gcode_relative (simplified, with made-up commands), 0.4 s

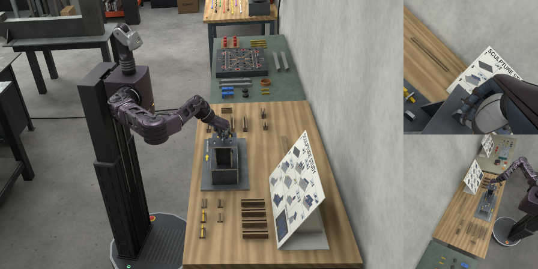R 476 -88 263, 4 1 -100, 97 22 4, 0, tips 13 31 104, 20 43 104, 5 43 105, -8 35 48, -17 32 45. Base. Camera 805 -1489 1246, -24 80 -56, 97 24 -7

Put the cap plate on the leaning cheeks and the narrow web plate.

G91 G1 X0.2 Y-0.1 Z-9.5
